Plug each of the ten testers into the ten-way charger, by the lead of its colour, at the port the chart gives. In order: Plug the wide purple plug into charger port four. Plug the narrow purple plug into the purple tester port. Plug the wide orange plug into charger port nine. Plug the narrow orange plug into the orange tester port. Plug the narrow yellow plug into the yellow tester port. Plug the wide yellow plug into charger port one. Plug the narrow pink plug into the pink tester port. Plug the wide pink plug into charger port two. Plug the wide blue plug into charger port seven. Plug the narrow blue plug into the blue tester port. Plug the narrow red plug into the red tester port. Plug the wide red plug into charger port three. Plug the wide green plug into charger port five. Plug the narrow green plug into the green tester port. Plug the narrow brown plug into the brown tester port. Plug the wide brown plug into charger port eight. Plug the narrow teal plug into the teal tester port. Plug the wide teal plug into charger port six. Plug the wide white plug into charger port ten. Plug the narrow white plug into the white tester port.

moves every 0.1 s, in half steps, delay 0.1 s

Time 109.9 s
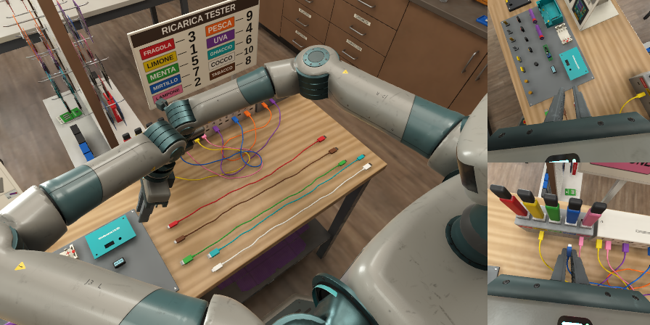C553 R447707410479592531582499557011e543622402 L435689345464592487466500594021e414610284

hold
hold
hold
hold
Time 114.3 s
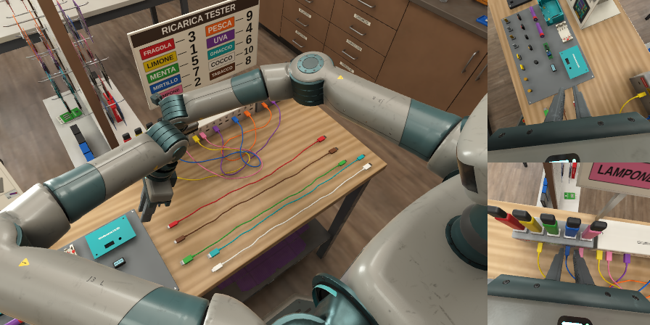C553 R444705416478592533583500555023e541623400 L436690346464592486465500594021e414610286

R616442513500544500500 L520512511500492500500
R635462519500550500500 L520512511500492500500
R646480528500552500500 L521514512501492501500
R652492531499554499500 L523514514501492501500
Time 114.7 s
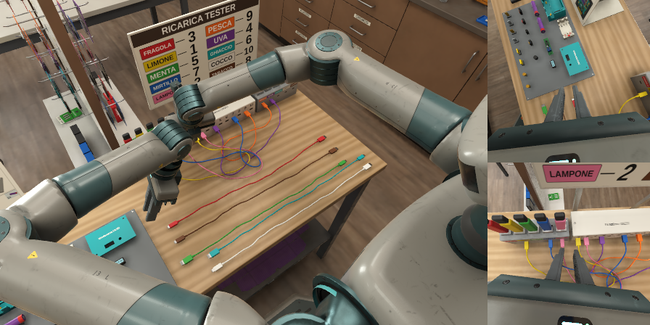C553 R460697417485592537593501536023e550614408 L439692347465592485461500592021e415612289

R655496531499554499500 L524518512500490500500
R655500531499554499500 L524518512500490500500
R655500531499554499500 L524520512500490500500
R655500531499554499500 L524520512500490500500
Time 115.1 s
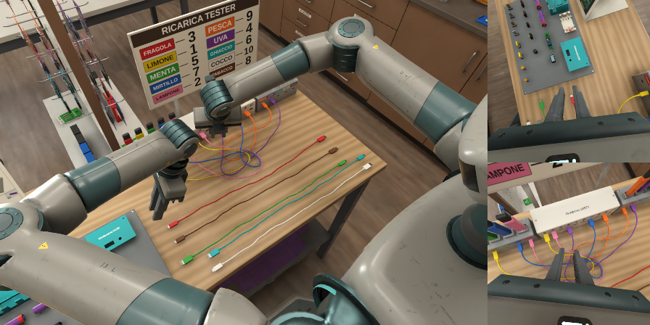C553 R483696422496592539600501509023e563611417 L442695349465592483456500590021e417614293

R655500531499554499500 L524520512500490500500
R656500529499554499500 L524520512500490500500
R656500529499554499500 L521520512500490500500
R656500529499554499500 L520520511500490500500
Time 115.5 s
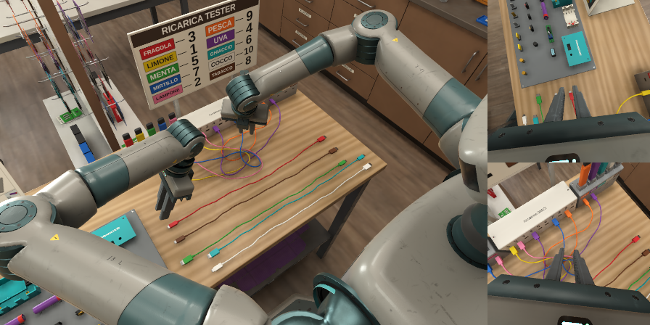C553 R506696426506592539598501480023e578611424 L445698351466592481451500587021e418616297

R656500529499554499500 L519520510500490500500
R655500528499554499500 L517522508501492501500
R652500528500552497500 L516520507501492501500
R652500528500552497500 L514520505500494500500
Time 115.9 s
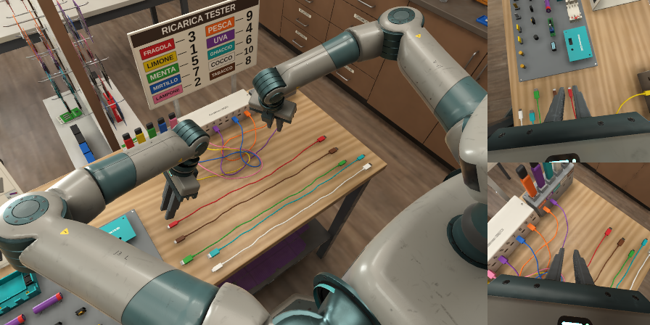C553 R530696431517592535589501454023e595611429 L448702353467592479447500585021e420619301

R650502526499552499500e615500511 L510516504500494500500
R652508525499552499500 L509516503
R645524524500550500500 L506514503500496500500
R633544521500546500500 L506514500500496500500
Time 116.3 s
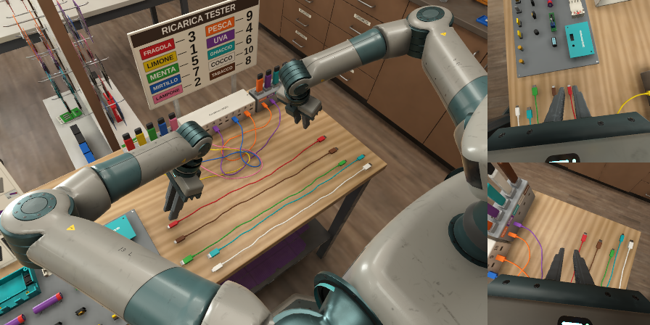C553 R553697435526592528573501431023e613611431 L449705354468592478445500583021e421621303

R606556517501536499500 L504510501
R575558512501526499500 L503508500
R545542505
hold
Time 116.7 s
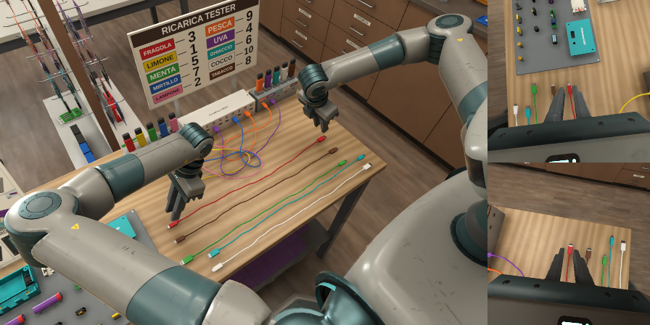C553 R569705438531592523558501419023e628615430 L450706354468592478443500582021e422622304

R508506500500502500500
R503500497
hold
R500498497
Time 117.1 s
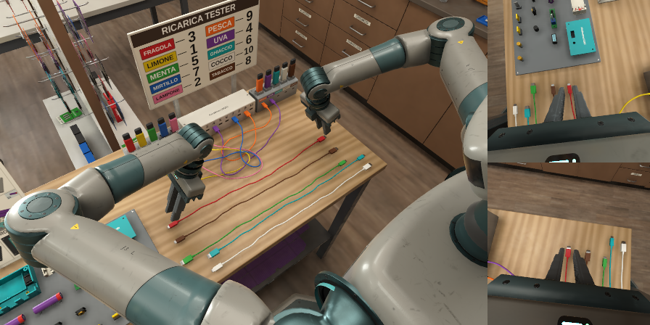C553 R571707438532592522557501418023e629617430 L450707354468592478443500582021e422622304

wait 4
R497498497 L499498496
hold
R497498497
hold
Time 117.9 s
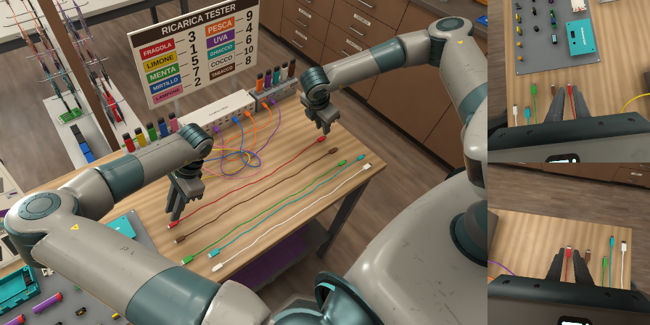C553 R570707438531592522557501418023e629617430 L450707354468592478443500582021e422622304

hold
hold
R500524497500498500500 L501526499501498501500
R501550496499496499500 L500554500
R501570496 L501572499
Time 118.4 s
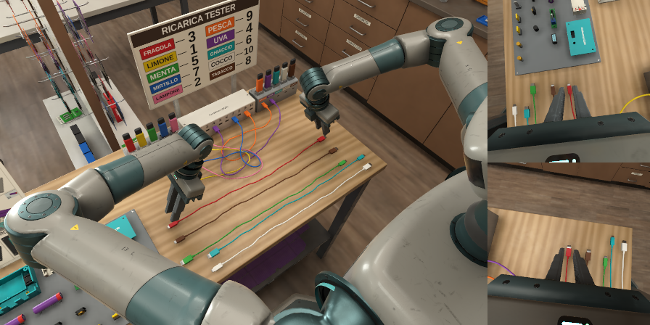C553 R570709438531592523557501418023e629617430 L450708354468592478443500582021e422623304

R501570496 L500572500
R500552497500498500500 L501552499
R501532496 L500534497
hold
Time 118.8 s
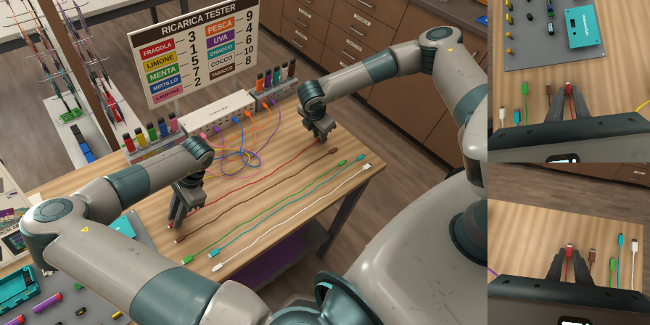C553 R570719438532592522558499419023e627623430 L450719355468592478442500582021e423629305

R503506497
hold
R501500499500500500477 L500500497500500500479
hold
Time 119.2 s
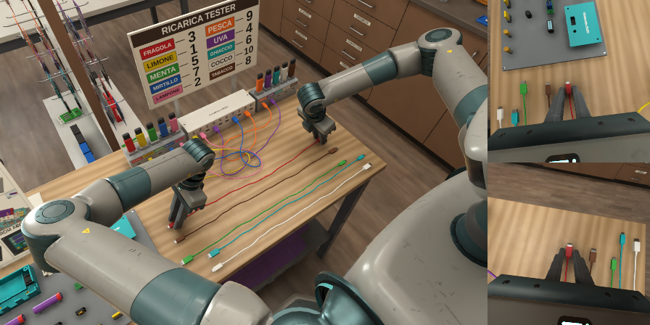C553 R570720438532592523559500419023e627624430 L450720354468592478443499582021e423630305

hold
hold
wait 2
R494478494500498500500e489482503 L503480506501504501500
R484454490500492500500e487470504 L506458511501508501500e502472513
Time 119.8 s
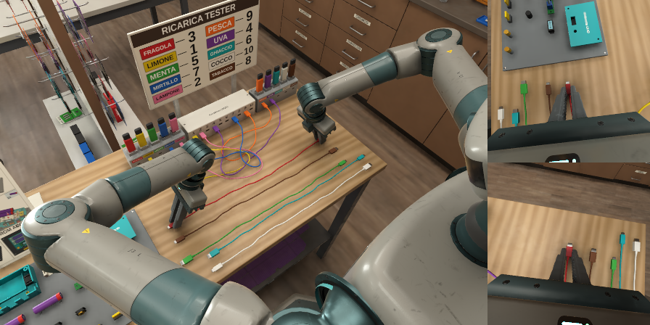C553 R570720438532592523559500419015e627624430 L450720354468592478443500582011e423630305

R470422490500480500500 L504436516500520500500
R459400491500468500500 L497426517500532500500
R452386492500456500500 L489424517499542499500
R445384494501450499500 L483424520500548500500
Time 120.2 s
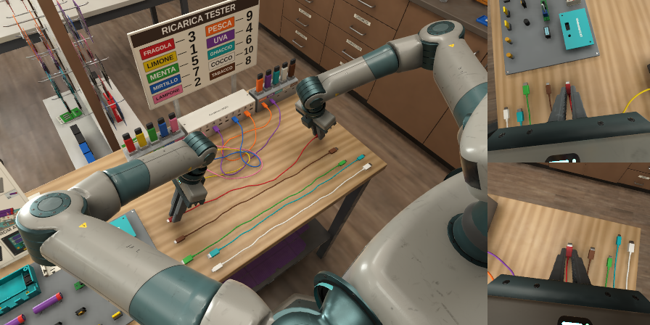C553 R567711437529592525565500424015e626618430 L450713357466592481449499586011e423625306

R433394494501448499500 L480424523499552501500
R422412491501446499500 L482424524499552501500
R405438486500446500500 L481426526499552501500
R391464480500446500500 L479430527500552500500
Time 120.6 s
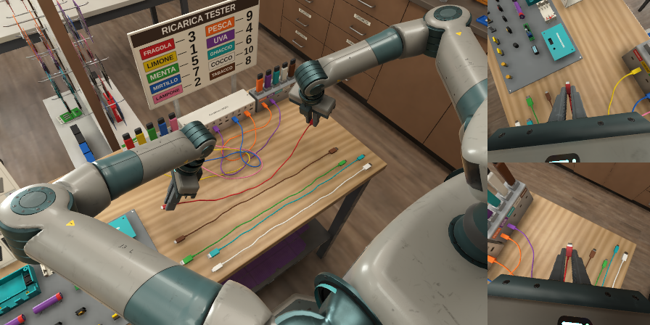C553 R557695436522592532583500444015e622609430 L448701360462592490474500597011e421617303

R378484476500446500500e408486497 L475444531500552500500
R370496473500446500500 L468458539500554500500
R367500473500446500500 L460478547500552500500
R365504472499446501500 L451490553500552500500
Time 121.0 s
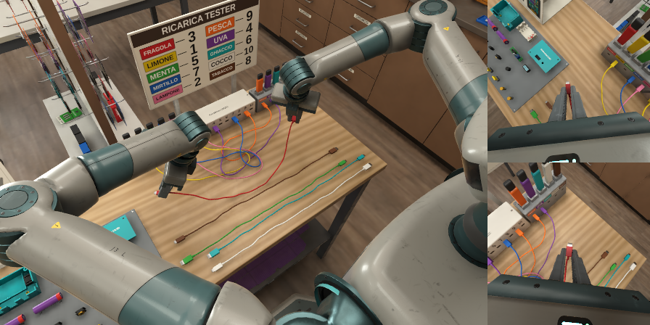C553 R539691434512592537595499470015e610606430 L444692365461592501502500600011e420610300

R365504472500446503500 L448500556501552501500
R365504472500444503500 L448504559501554501500
R364504471501444501500 L448508559501554501500e493500482
R367504471501444501500 L448514559501554501500
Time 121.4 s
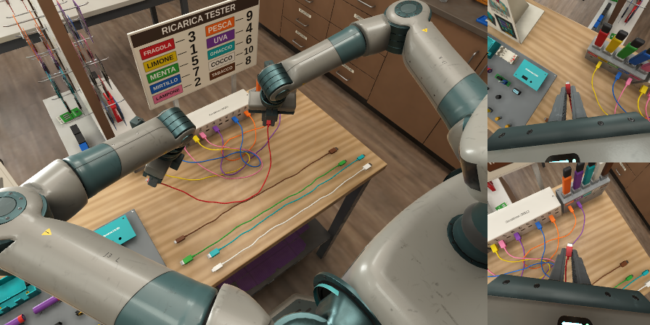C553 R518692430501592538600499499015e596607428 L436691374462592511529500596011e418609296

R367510473501446501500 L453526557501552501500
R370518479500446503500 L457540556501552501500
R375542493500446503500 L461556554501552501500
R384566507500448503500 L465568553500552500500
